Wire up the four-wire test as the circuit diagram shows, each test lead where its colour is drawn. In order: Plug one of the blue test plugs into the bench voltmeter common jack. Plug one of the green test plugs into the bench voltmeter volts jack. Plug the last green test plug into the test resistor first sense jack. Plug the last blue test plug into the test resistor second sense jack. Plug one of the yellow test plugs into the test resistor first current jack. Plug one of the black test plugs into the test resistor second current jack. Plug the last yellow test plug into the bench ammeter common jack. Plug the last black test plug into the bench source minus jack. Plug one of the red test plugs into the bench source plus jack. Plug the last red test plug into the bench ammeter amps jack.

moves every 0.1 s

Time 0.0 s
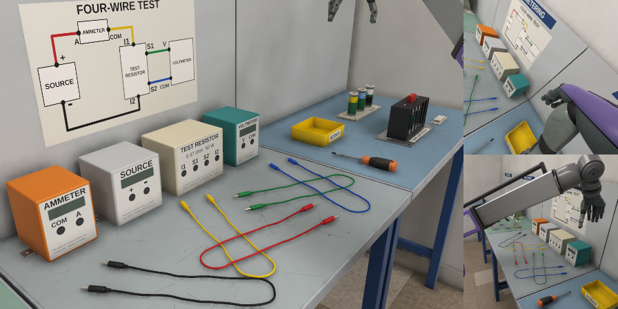C524 R586537555500600500404500529093t515490622i521603619m504605623r487605619l472601598e617498528

R500499499
Rm500499500
Ri498500500m500485501r500493502l500498501
Ri496500500m500461494r500464501l501481507
Ri495500500m501442477r501442485l504457503
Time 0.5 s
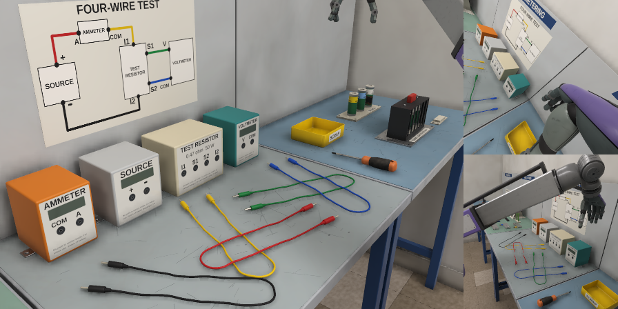C524 R586537555500600500404500529086t515490622i519603619m504579622r487584623l472591603e617498528

Rm502448466r503438464l509439482
Rm502469470r504460461l509451468
Ri499500500r503483471
Rm501497493r501496487l503492483
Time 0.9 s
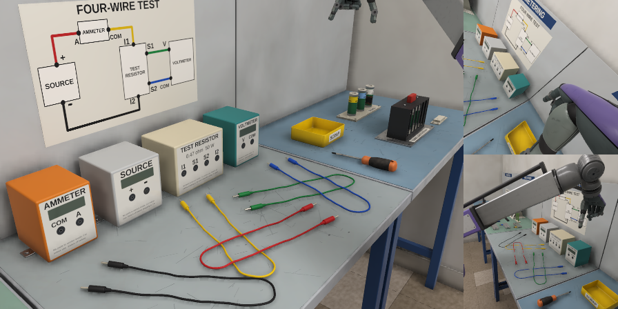C524 R586537555500600500404500529065t515490622i516603619m506537589r491532582l480534575e617498528

Rl502498494
R497505497t500504500i500497501r500500497l501499497
R492513494t500508500i500494502
R485524489500505500500t500510500i499491503l501500499
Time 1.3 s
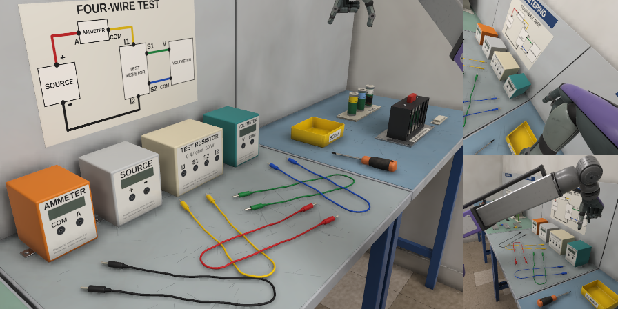C524 R584540554500600500404500530057t515496622i516599620m506536587r491532578l481532571e616500528

R479535485499513500500t500511499i499490502
R477540484499521500500t500510496i499490497
R478539484498527501500t500511489i500490492
R479536485498530501500t500510487i501490487
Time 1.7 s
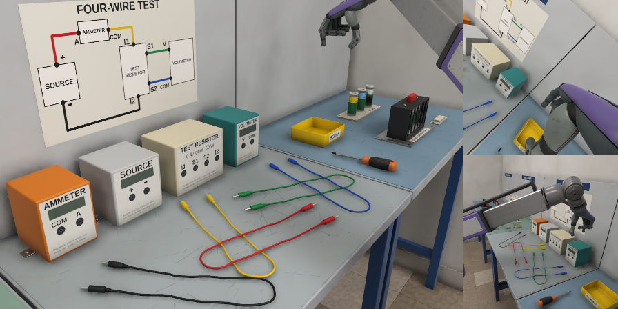C524 R576556548499600497418501557036t515510615i515586616m506536587r491532578l482532571e607514516

R480535485498531501500t501510489i502490487
R480535485499531501500t501509492i502490491
R480536485499532501500t501505497i501496496
R480535485499532502500t501505497i500498498
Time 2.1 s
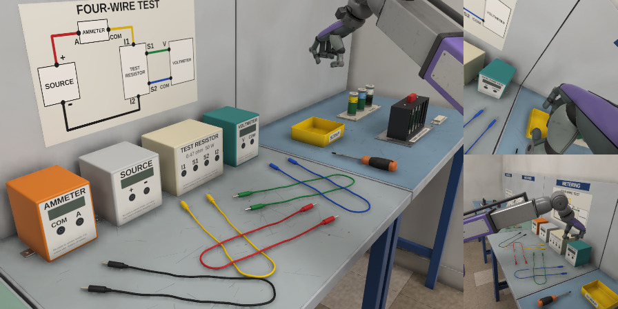C524 R567570543496600496449501586022t517519606i517576606m506536587r491532578l482532571e596527502

R479535486499531502500t500501500i500499500
R479535486499531502500t500505499i501494498m500499498r500499498l501500499
R479536485499532502500t500501499i500498500m499500500r500499500l501500500
R480535485500532502500t500504499i500497499m500500499r500499499l501500500
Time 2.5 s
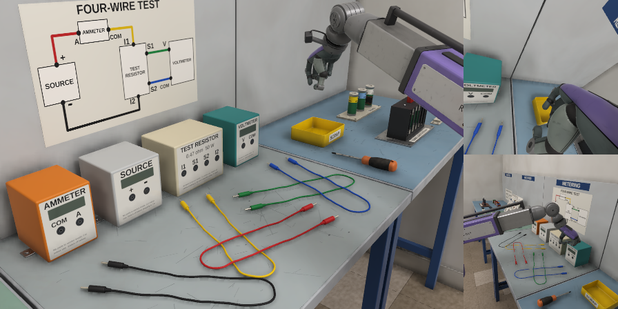C524 R560583538492600497484502599016t517523605i517572604m506536586r491531577l482532570e582540491

R480535485500532502500t500499500i499501501m500500501r500500501
R481535486500531502500t500499500m500500501
R480535485500532503500
R480535485500532503500
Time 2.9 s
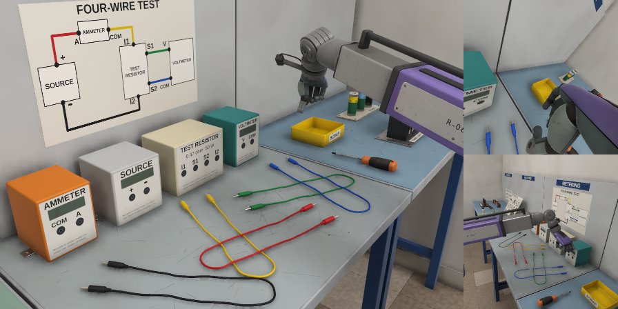C524 R551599532488599502533502595017t517522605i517573605m506536587r491531578l482532570e567552484

R480535485500532502500
R480536486501531502500
R480536486501531502500
R480538486501529502500
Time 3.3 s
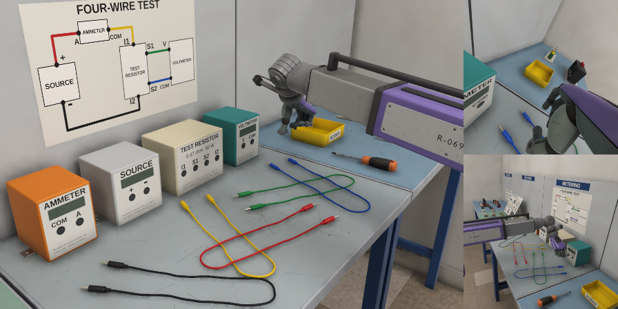C524 R543613527487599509569502572017t517522605i517573605m506536587r491531579l482532570e551564481

R481542486501526501500
R486540489501518501500
R492534494500509501500
R498521498
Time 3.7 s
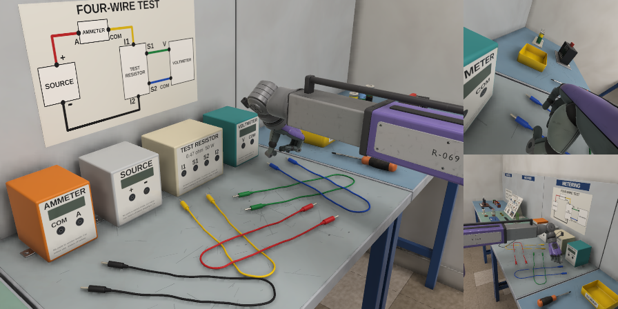C524 R537627524488598513582502556017t517522605i517573605m506536587r491531579l482532570e540578480

R500509499499501500500
hold
hold
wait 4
R501498500
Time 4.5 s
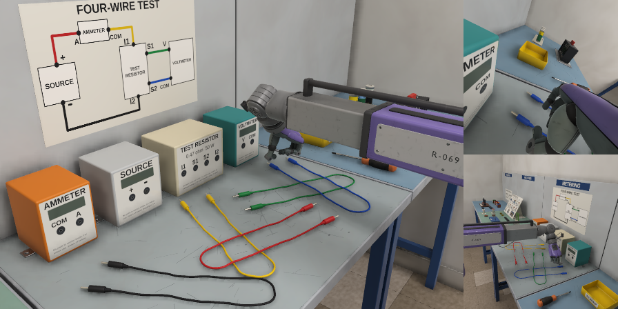C524 R537630524489599512583503556017t517522605i517573605m506536587r491531579l482532570e539580481

hold
hold
hold
R498504502t500502500i500498500
R495509504t500503500
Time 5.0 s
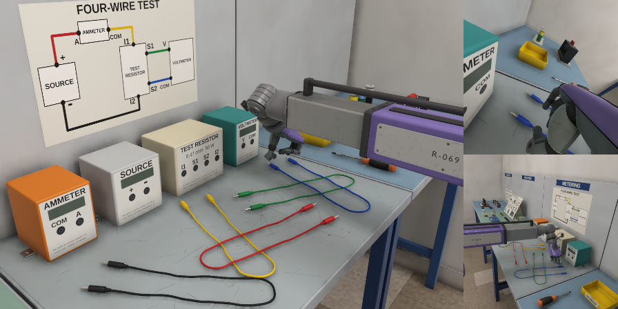C524 R537629524489599512583503556017t517522605i517573605m506536587r491531579l482532570e539580481

R492514507t500507498i501493497m500500498r500500498l500500499
R491517508501500501500t500500499i500498500m500501500r500500499l500501500
R493518506t500501500i500499500
R496514503t501506498i501492497m500499499r500499498l501500499
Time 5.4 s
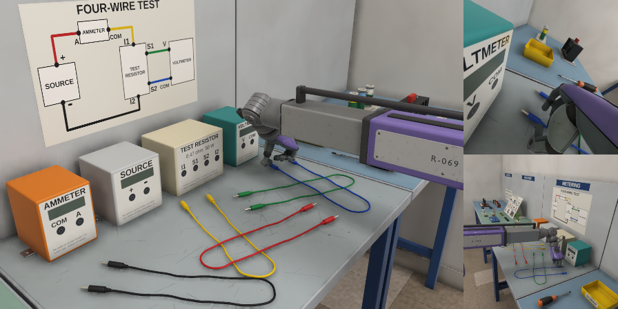C524 R534636527488598513583503556012t517525604i517570605m506536586r491531578l482532570e536585484

R499507501t500499500i500499500m500500501r500500501l501500501
Rt500501500i500498500r499500500
Rt500497501i499504502r500500501
hold
hold
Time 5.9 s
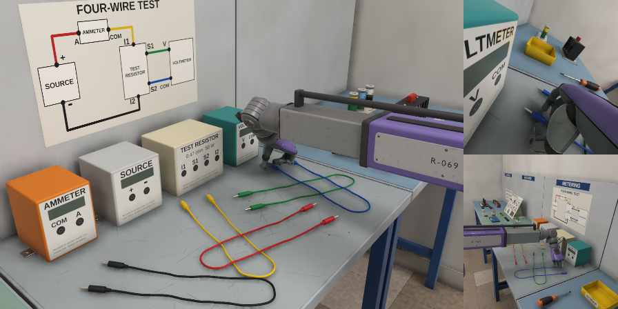C524 R534638527488598513583503556011t517526604i517568605m506536587r491531579l482532570e536587484

R500500500
R500501500
R501502500
R501503500
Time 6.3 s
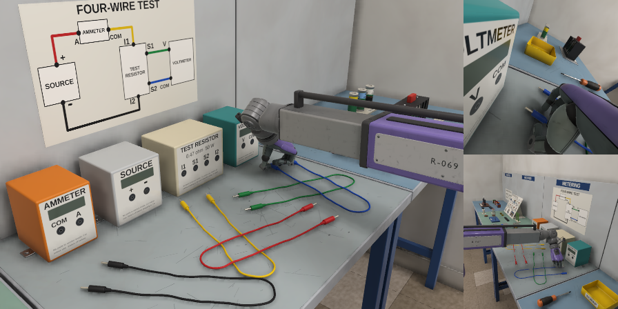C524 R533639527488598513583503556011t517526604i517569605m506536587r492531579l482532570e536588484

R501503499
R500503499
R500503499
R501503500
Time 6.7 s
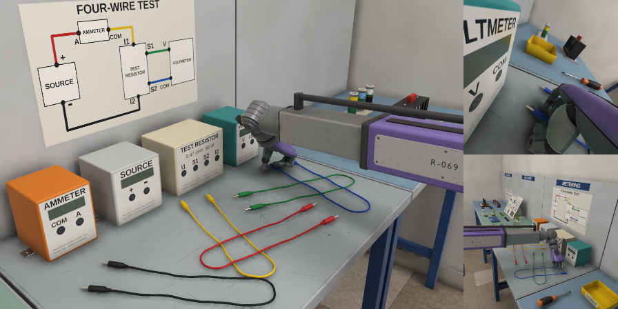C524 R533641527488598513583503556011t517526604i517569605m506536587r492531579l482532570e536589484

R501499500
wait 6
R500500500
R500502500i500501501
R501503500
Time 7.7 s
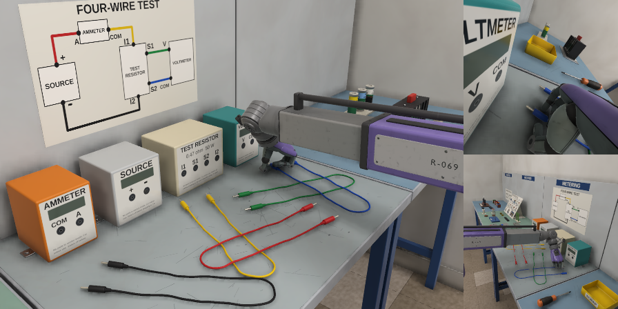C524 R533641527488598513583503556011t517526604i517568605m506536587r492531579l482532570e536589484

R500499500
R500499500
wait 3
Ri499501501
Rt500502500i500498500
Rt500505500i500495499
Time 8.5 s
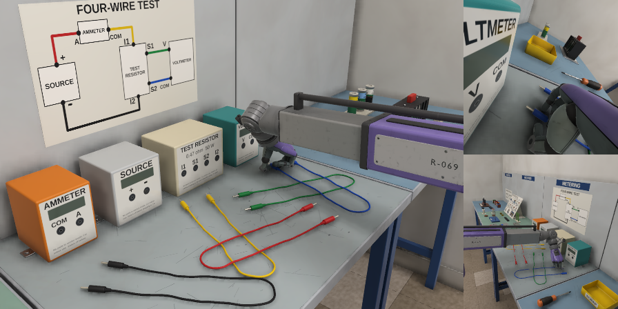C524 R533640527488598513583503556011t517526604i517569605m506536587r492531579l482532570e536589484

R501501499
Ri501495499
Rt500502500i500496499
Ri500496500
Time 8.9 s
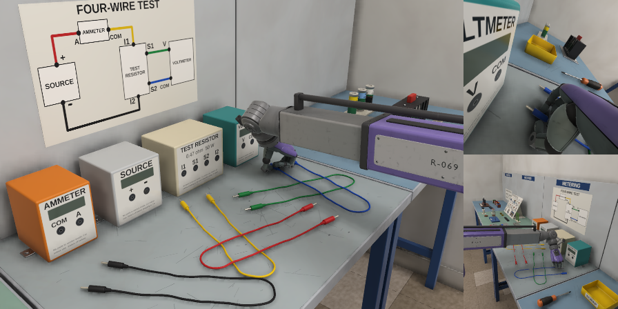C524 R534641527488598513583503556003t517531604i518563604m506536587r492531579l482532570e536589484

Rt500502500i500496500
Rt500503500i500496500
Rt500504500i500495499
Rt500504500i501495499
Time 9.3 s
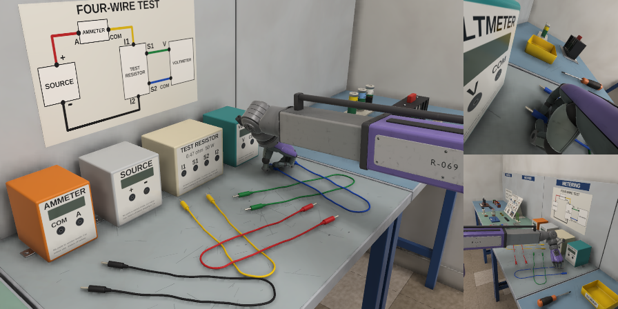C524 R534641527488598513583503556000t517534604i519559604m506536587r492531579l482532570e536589484

Rt500500499i500499499
Rt501509495i502491494m500499497r500500497l501500498
R500500500t503518488i504483487m500498496r500499496l501499496
Rt504523485i505480483m500498496r500499496l502499496
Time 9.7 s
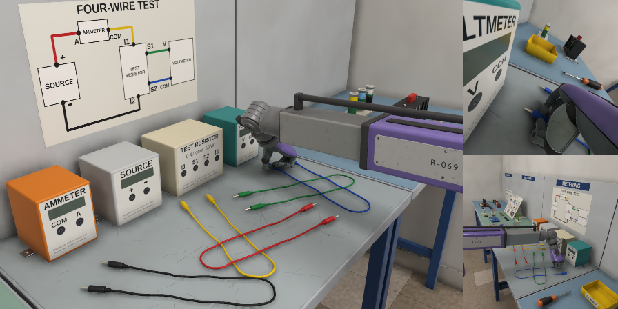C524 R534641527488598513583503556000t517536603i519556603m506535585r492531577l482532569e536589484

Rm500498496r500499496l502499496
Rt504524482i505481484m500498496r500499496l502500496
R501497499i505481485m500498496r500499496l501499496
R502493499m500499496r500499496l501499496
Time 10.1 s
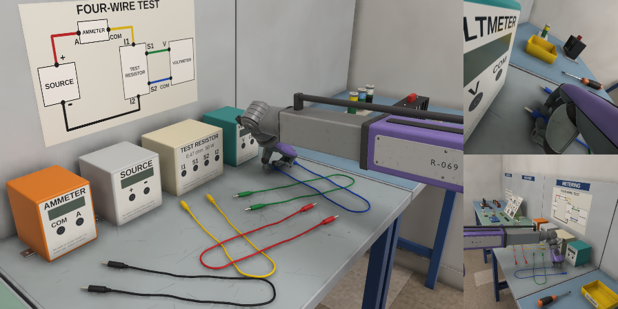C524 R533641527488598513583503556000t518537604i519555602m506533580r492530573l484531563e536589484

R502486499500498500500m500499496r500499496l500499496
R502479501500494499500m500499496r500499496
R503472503501488499500i505480483m500499496r500499496l500500498
R506465506501481499500m500499496r500499496l500501498
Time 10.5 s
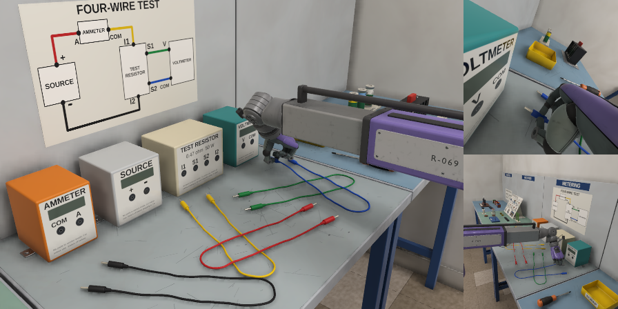C524 R534633528488599512578502562000t518537605i519556603m507532575r492528568l483530559e538583483

R505472509501481499500
R499487511501487499500t503523480m500500497r500500497
R494499509501493499500
R495501505
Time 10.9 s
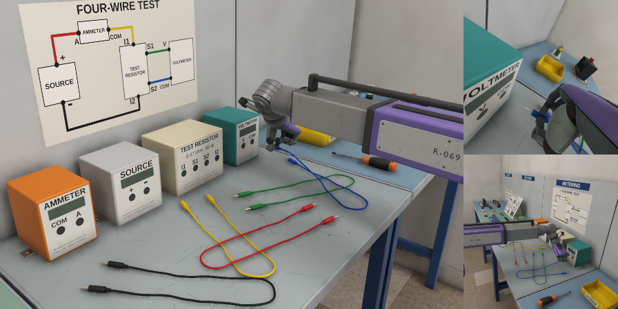C524 R534627531487599510565500576000t518538604i519556603m507532572r492528566l483531557e542578484

Rm500501498r500501498l501500500
hold
hold
R498500502
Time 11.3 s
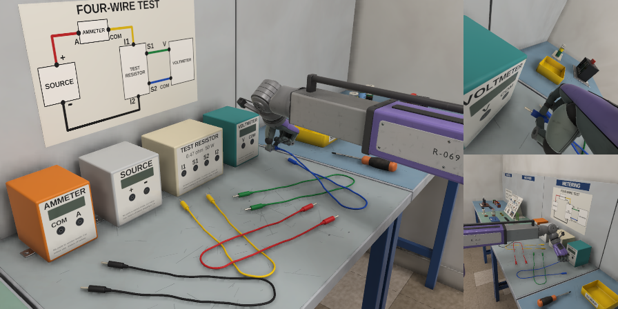C524 R534627532487599511564500577000t518538605i519556603m507532570r492529565l484531557e542578484

R494500504
R489500507501499501500
R487499509
R488499509
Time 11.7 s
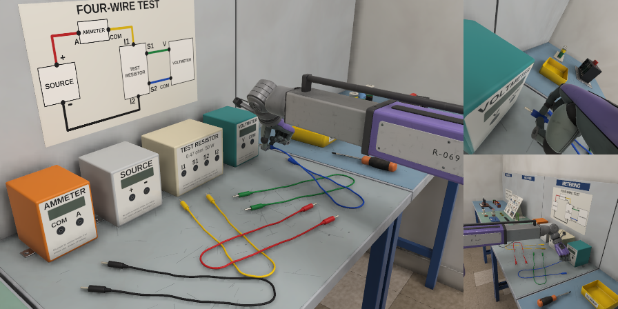C524 R530627534486598511564500577000t518538605i519556603m507533570r492529565l484531557e539578486

R490499507i505480484r499500498
R493499505
R494499505
R495499504
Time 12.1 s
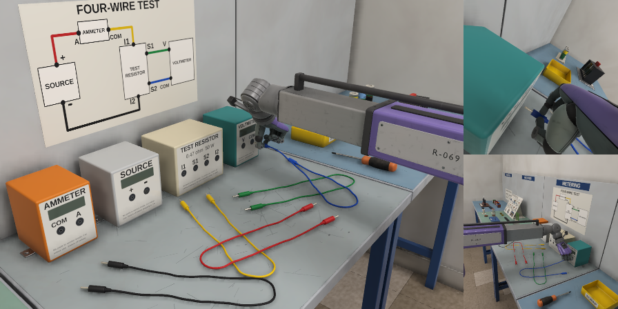C524 R526627537486598511564500577000t518538605i519556603m507533570r492528565l483531556e535578489

R496499504
R496499503
R497499503
R498499502
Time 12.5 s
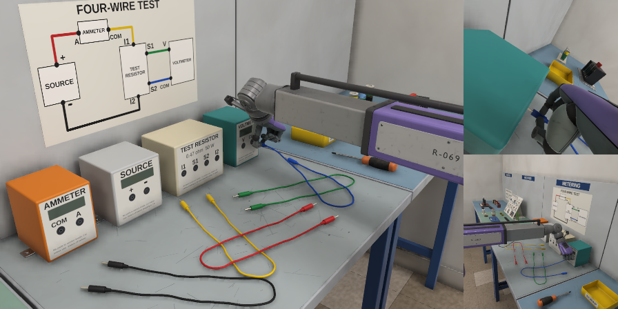C524 R524627539486598511564500577000t518538605i519556603m507533570r492528565l483531556e534578491

hold
hold
R498499502500501501500t503523479i505480484l500500501
R495499504
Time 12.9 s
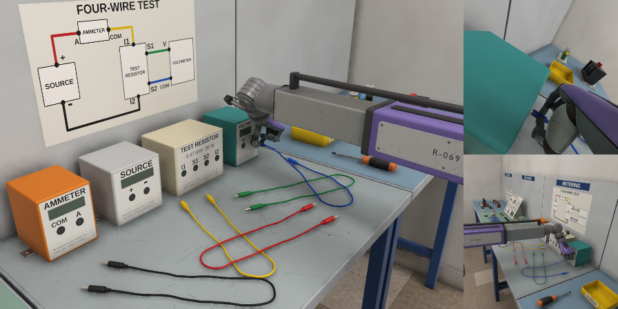C524 R524627539486598512564500577000t518538605i519556603m507533570r492528564l483531556e533578491

R493500505501502501500
R492500505501503501500
R492500505
R492500507
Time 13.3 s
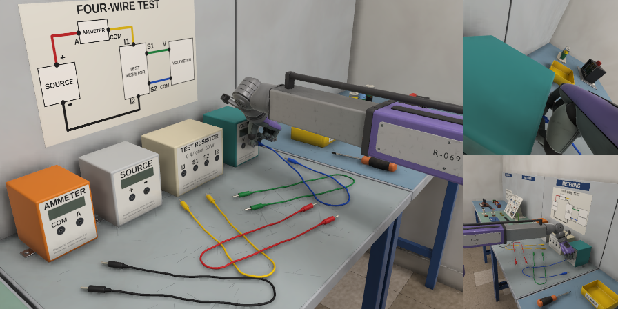C524 R522627541485598513566500575000t517538604i519556604m507533570r492528564l483531557e530578493

R491500507
R491500507
R491500507t506522482i506479481
R492501506500500500500
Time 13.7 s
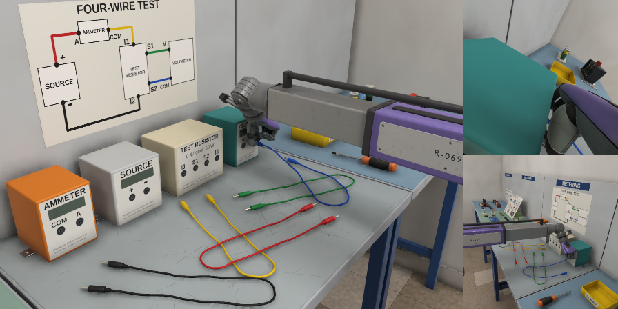C524 R521627542485598513567500574000t514539604i519557604m507533570r492528564l483531557e529578494

R493501506
hold
hold
R495501504t504512492i503488491r500500499
R497501502t501500500i500501500r500500499l500500499
